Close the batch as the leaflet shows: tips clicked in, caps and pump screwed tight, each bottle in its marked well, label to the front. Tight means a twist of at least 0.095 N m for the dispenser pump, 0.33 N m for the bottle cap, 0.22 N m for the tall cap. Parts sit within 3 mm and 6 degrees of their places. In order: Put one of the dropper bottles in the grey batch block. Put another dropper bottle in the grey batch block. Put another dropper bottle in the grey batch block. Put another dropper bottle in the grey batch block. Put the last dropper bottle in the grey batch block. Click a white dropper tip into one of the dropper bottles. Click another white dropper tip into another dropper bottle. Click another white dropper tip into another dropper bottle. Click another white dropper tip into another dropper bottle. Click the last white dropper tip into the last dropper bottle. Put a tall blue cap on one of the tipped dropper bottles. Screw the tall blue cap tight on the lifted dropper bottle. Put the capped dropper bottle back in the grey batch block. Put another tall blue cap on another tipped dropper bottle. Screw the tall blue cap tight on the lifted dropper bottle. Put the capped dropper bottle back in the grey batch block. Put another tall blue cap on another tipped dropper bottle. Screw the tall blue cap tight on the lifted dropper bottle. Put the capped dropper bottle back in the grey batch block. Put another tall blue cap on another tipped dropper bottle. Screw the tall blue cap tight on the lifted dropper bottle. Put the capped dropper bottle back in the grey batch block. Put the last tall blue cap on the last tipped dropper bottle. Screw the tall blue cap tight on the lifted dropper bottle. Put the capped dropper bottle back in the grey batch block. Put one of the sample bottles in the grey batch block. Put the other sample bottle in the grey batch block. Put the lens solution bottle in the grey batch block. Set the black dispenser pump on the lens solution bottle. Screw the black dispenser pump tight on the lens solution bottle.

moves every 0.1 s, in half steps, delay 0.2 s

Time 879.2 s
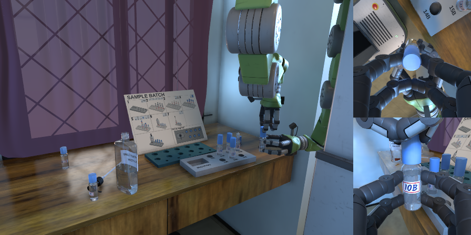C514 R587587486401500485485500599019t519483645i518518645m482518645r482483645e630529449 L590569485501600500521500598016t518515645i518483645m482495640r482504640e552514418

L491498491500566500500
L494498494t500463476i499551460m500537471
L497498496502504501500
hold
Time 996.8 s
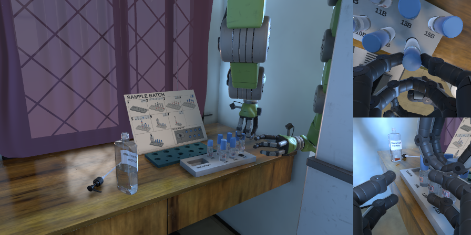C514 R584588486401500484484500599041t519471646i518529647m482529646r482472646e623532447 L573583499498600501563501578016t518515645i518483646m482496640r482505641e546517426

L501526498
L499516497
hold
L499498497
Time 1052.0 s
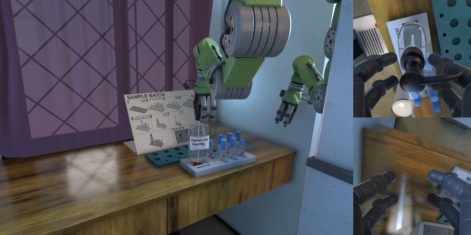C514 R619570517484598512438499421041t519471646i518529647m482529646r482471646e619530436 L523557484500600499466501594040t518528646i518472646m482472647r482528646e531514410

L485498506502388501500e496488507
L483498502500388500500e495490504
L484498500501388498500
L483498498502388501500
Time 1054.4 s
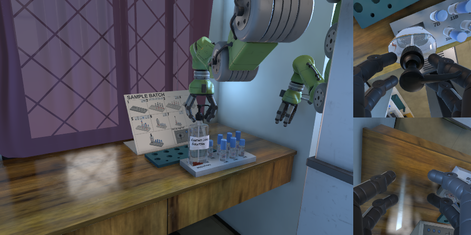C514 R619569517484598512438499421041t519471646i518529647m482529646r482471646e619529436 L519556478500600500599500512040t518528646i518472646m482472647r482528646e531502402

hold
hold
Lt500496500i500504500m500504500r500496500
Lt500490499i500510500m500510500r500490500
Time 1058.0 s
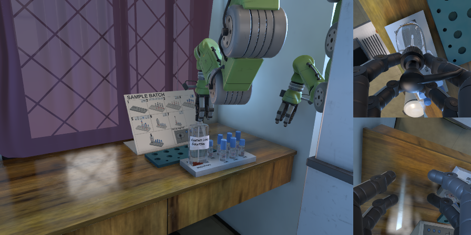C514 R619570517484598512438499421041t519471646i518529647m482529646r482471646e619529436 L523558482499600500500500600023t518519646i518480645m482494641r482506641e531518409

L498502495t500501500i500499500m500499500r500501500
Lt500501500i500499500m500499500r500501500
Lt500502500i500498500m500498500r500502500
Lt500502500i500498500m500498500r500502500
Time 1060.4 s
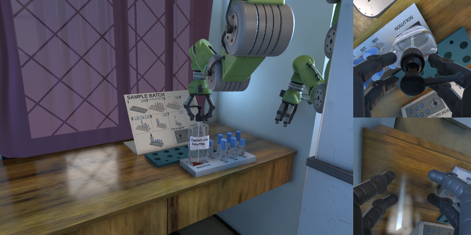C514 R619569517484598512438499421041t519471646i518529647m482529646r482471646e619529436 L519558486500600499400500502041t518528646i518472646m482473646r482528646e530509412

L486498488500388500500
L488500484502388501500
L492500482502388501500
L494498481500390500500
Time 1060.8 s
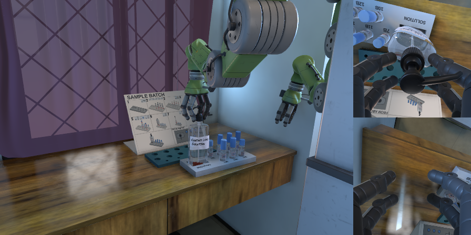C514 R619570517484598512438499421041t519471646i518529647m482529646r482471646e619529436 L516558485501600500430500429041t518528646i518472646m482473646r482528646e529506410

L497498480500390500500
L501498482500388500500
L505498482500388500500
L510498482500388500500e503494486
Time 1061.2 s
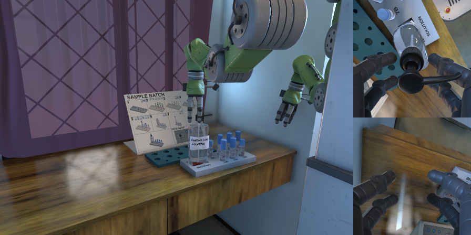C514 R619569517484598512438499421041t519471646i518529647m482529646r482471646e619529436 L514558482500600500503500400041t518528646i518472646m482473646r482528646e529502407

L511500483500388500500e503502486
L514500487500388500500e502506488
L515498490500388500500e502502492
L515498492500388500500e503506495
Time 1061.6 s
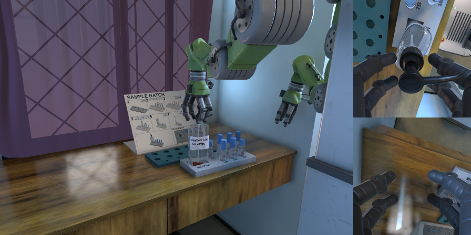C514 R619570517484598512438499421041t519471646i518529647m482529646r482471646e619529436 L516558479500600500574500433041t518528646i518472646m482473646r482528646e530501403

L514498496500404500500e502498496
L508500498500446500500e501496498
hold
hold
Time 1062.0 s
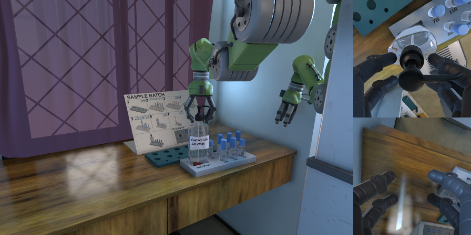C514 R619570517484598512438499421041t519471646i518529647m482529646r482471646e619530436 L519558478500600500600500504041t518528646i518472646m482473646r482528646e531501402

hold
hold
Lt500499500m500501500r500499500
Lt500493500i500506500m500507500r500493500
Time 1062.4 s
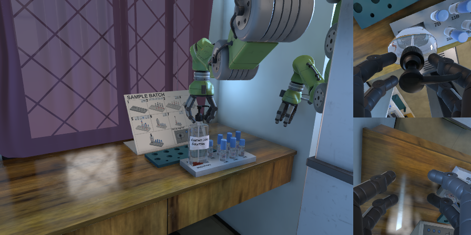C514 R619570517484598512438499421041t519471646i518529647m482529646r482471646e619529436 L519558478500600500599500511041t518528646i518472646m482473646r482528646e531501402

Lt500489500i500511500m500510500r500489500
Lt500495500i500505500m500504500r500496500
Lt500495498i500508498m500509497r500492497
Lt500489496i500516495m500516494r500485494
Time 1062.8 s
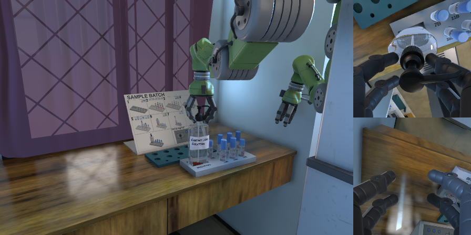C514 R619569517484598512438499421041t519471646i518529647m482529646r482471646e619529436 L519558478500600500599500511030t518522646i518476646m482477646r482523646e531501402

L499500497500502500500t500483493i500524490m500524490r500476490
L495500497500536500500m500518492r500481492
L489500499500578500500t500481493i500524490m500512495r500487495
L486498501501604498500
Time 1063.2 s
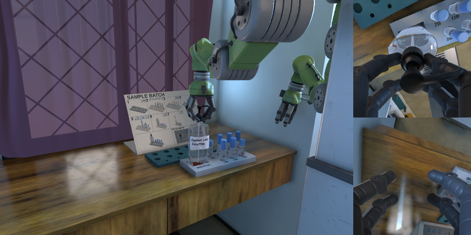C514 R619570517484598512438499421041t519471646i518529647m482529646r482471646e619529436 L519558478500600500599500511024t518520646i518480646m482493641r482508641e531501402

L484498505501612498500i500525490
L485500508500612500500m500511495
Re500498500 L488500509500612500500e495522518
L493500512500612500500e497522519
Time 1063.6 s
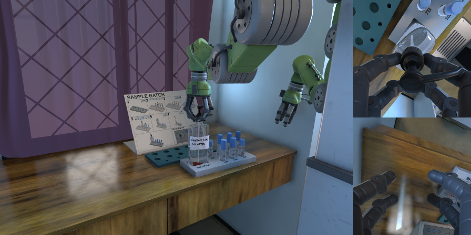C514 R619569517484598512438499421041t519471646i518529647m482529646r482471646e619529436 L517558478501600500585500447023t518519646i518480646m482494641r482505641e530503403

Re500502500 L495500513502612501500e497520519
Re500498500 L499500515502612501500e497518519
Re500494500 L501500514500612500500e498516521
L506500515500614500500
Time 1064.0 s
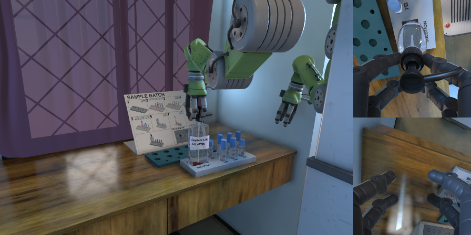C514 R619570517484598512438499421041t519471646i518529647m482529646r482471646e619529436 L515558481500600500520500402023t518519646i518480646m482494641r482505642e529508407

L509500514500612500500
L510500510500612500500
L513500509500612500500
L515502506500612500500
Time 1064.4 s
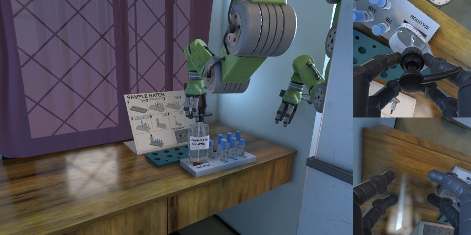C514 R619569517484598512438499421041t519471646i518529647m482529646r482471646e619529436 L515558485500600500443500418023t518519646i518480646m482494641r482505642e529511410

L517500502502612501500
L517500498500612500500
Re500498500 L516502495500612500500e504522502
L515502492500612500500
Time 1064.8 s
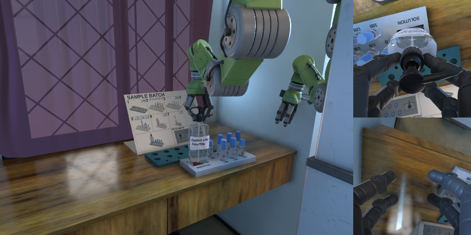C514 R619569517484598512438499421041t519471646i518529647m482529646r482471646e619529436 L518558487500600500401500485023t518519646i518480646m482494641r482505642e529513412

L515502490500612500500
L512502486500612500500
L510502482500612500500
L508502481500612500500
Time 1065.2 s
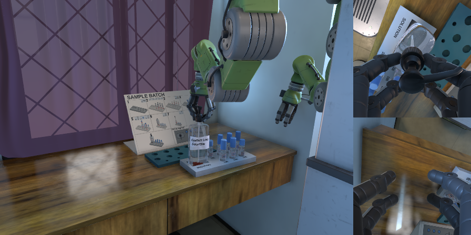C514 R619570517484598512438499421041t519471646i518529647m482529646r482471646e619528436 L522558486500600500421500561023t518519646i518480646m482494641r482505642e530517412

L503502481500612500500e501504485
Re500504500 L500502479498612499500e501494482
L495502479498608499500t500485494i500522491m500510495r500491495
L497502485500576500500t500493498i500510497m500504498r500496498
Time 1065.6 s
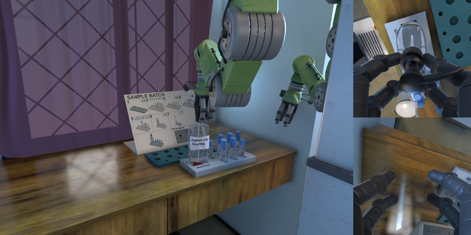C514 R619570517484598512438499421041t519471646i518529647m482529646r482471646e619528436 L523558483499600500490500600023t518519646i518480646m482494641r482505642e531519410

Lt500501500i500500501m500499500r500501500
L499502497500506500500t500501500i500499500
Lt500501500i500498500m500498500r500502500
L499500497t500502500i500498500m500498500r500502500
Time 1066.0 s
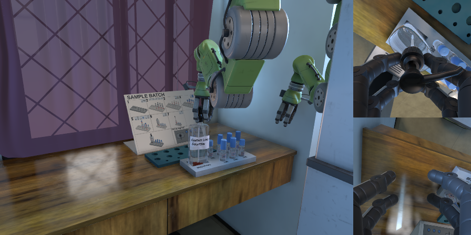C514 R619569517484598512438499421041t519471646i518529647m482529646r482471646e619529436 L523559480499600500543500590025t519520646i518480646m482494642r482506642e531520407

Lt500504500i500496500m500495501r500505501
Lt500508500i500493500m500486503r500515503
Lt500506500i500494500m500484504r500516504
Lt500502500i500497500m500486503r500514503
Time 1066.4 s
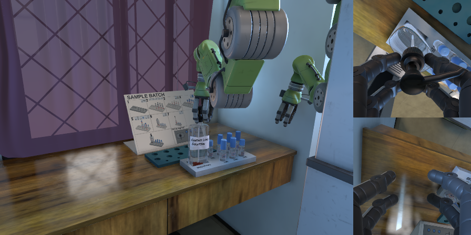C514 R619570517484598512438499421041t519471646i518529647m482529646r482471646e619529436 L523559480499600500543500590030t519523646i518477646m482491642r482509642e531520407

Lm500491502r500508502
Lt500499500r500505501
L501500498501498498500
L501500503501464498500
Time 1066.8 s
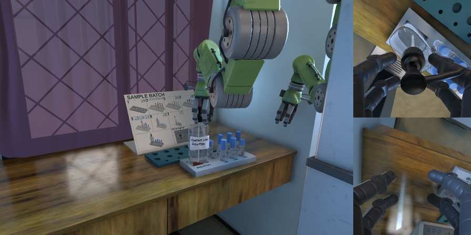C514 R619569517484598512438499421041t519471646i518529647m482529646r482471646e619529436 L523559480499600500543500590040t519528646i518472646m482475646r482525646e531520407

L501498510500420500500m500499500
L501498514500394500500
L500498513500390500500
L495498513500388500500
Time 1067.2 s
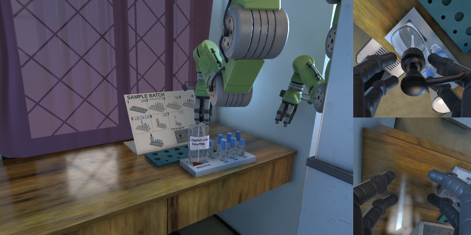C514 R619569517484598512438499421041t519471646i518529647m482529646r482471646e619529436 L523559481500600500517500599040t519528646i518472646m482473646r482527647e531518408

L492498514500388500500
L490500510500388500500
L486498509502388501500
L484498505502388501500e497488505
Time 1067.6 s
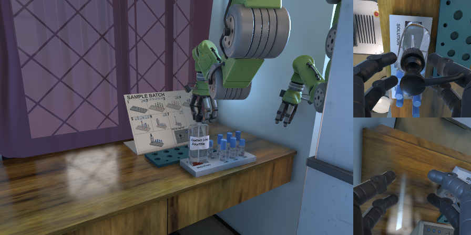C514 R619570517484598512438499421041t519471646i518529647m482529646r482471646e619529436 L522559485500600499441501580040t519528646i518472646m482472646r482528647e530514411

L483498502500388500500e495492504
L483498498500388500500
L484498496500388500500
L485500494500388500500
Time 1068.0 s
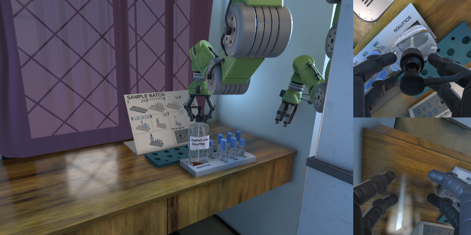C514 R619569517484598512438499421041t519471646i518529647m482529646r482471646e619529436 L519559486500600500401500512040t519528646i518472646m482472646r482528647e530511412

L485500490502388501500
L487498486502388501500
L489498483500388500500
L493498483500390500500
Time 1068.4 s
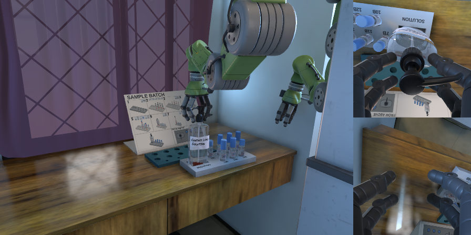C514 R619570517484598512438499421041t519471646i518529647m482529646r482471646e619529436 L516559486500600500423500436040t519528646i518472646m482472646r482528647e529508411

L496498482500388500500
L500498479500388500500e502490483
L503498481500388500500
L507500483500388500500
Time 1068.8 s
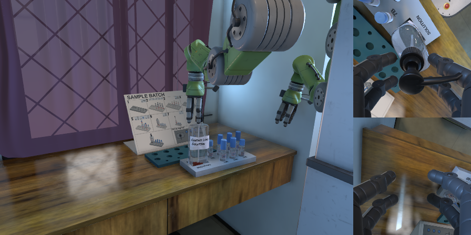C514 R619569517484598512438499421041t519471646i518529647m482529646r482471646e619529436 L514559482500600500493500400040t519528646i518472646m482472646r482528647e529504407

L509500484500388500500
L512498486500388500500e503494486
L514498487500388500500e504504488
L516498491500390500500e504504493
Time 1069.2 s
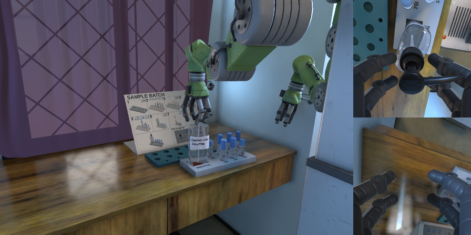C514 R619569517484598512438499421041t519471646i518529647m482529646r482471646e619529436 L516559479500600500568500426040t519528646i518472646m482472646r482528647e530501404

L516498495500392500500e503498495
L513500498500424500500e501498498
L504500497500466500500e501500498
hold
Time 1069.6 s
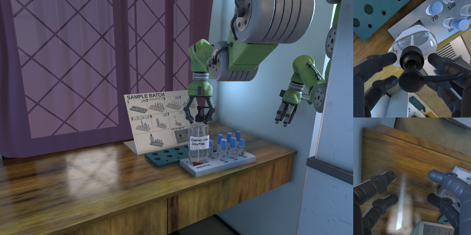C514 R619569517484598512438499421041t519471646i518529647m482529646r482471646e619529436 L519558478500600500600500497040t519528646i518472646m482472646r482528647e531501402

L499498497
hold
hold
Lt500495500i500504500m500505500r500495500
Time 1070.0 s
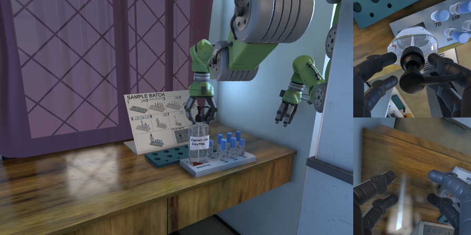C514 R619570517484598512438499421041t519471646i518529647m482529646r482471646e619529436 L519559478500600500599500512040t519528646i518472646m482472646r482528647e531501402

Lt500490500i500510500m500510500r500490500
Lt500499500i500502500m500502500r500497500
Lt500493498i500512497m500511497r500488497
Lt500487495i500519493m500519493r500481493
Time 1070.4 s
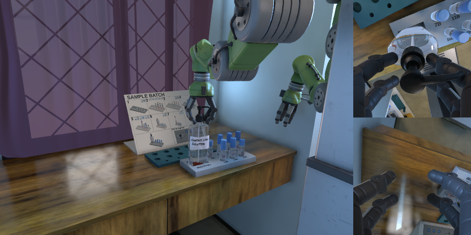C514 R619569517484598512438499421041t519471646i518529647m482529646r482471646e619529436 L519559478500600500599500512033t519523646i518475646m482476646r482524647e531501402

Lt500480493i500526490m500526490r500474489
Lm500519492
Lt500481493i500525490m500511495r500489495
L496498498500518500500
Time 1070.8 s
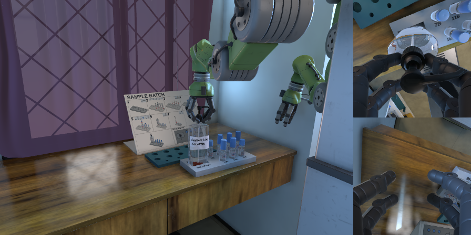C514 R619569517484598512438499421041t519471646i518529647m482529646r482471646e619529436 L519559478500600500599500512024t519520646i518480645m482493641r482506641e531501402

L492500498500554500500
L487500500500584500500t500484494i500523491m500508497r500492497
L486500501500596500500t500487496i500520493m500505499r500495499
Re500498500 L486500504501596498500t500485494i500523491m500507497r500493497e497522510
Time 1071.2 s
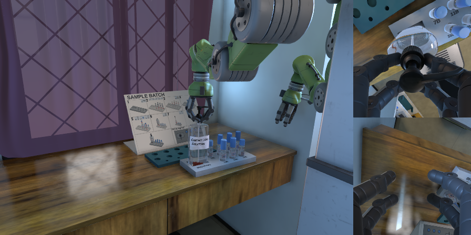C514 R619569517484598512438499421041t519471646i518529647m482529646r482471646e619529436 L519559478500600500600500495023t519519646i518480646m482494641r482505641e531502402

L490502506500596500500t500483493i500525490m500510495r500490495
L491502509500596500500t500482492i500526489m500511494r500489494
L493502510500596500500
L494502511500596500500t500482493
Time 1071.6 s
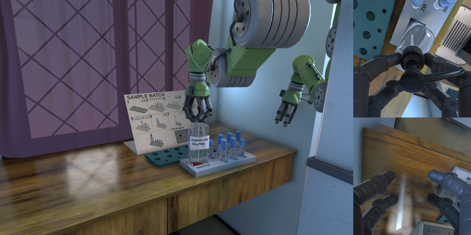C514 R619569517484598512438499421041t519471646i518529647m482529646r482471646e619529436 L516559479500600500574500432024t519520646i518480646m482494642r482505642e530506404

L498502512500598500500
L499500511500580500500
L500500504500542500500
hold
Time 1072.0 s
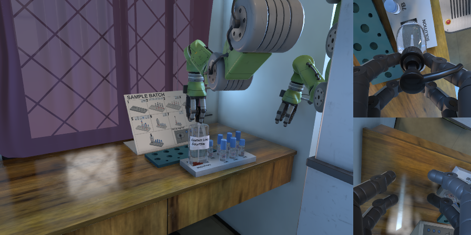C514 R619569517484598512438499421041t519471646i518529647m482529646r482471646e619529436 L514559482500600500513500401023t519519646i518480646m482494641r482505642e529508407

hold
hold
hold
L503502504500536500500
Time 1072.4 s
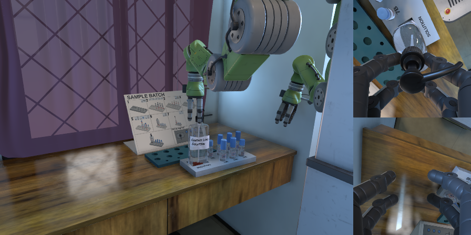C514 R619569517484598512438499421041t519471646i518529647m482529646r482471646e619529436 L514559482500600500495500400023t519519646i518480646m482494641r482505642e529509408

L503502506500566500500
L503500506500554500500
L502500501
hold
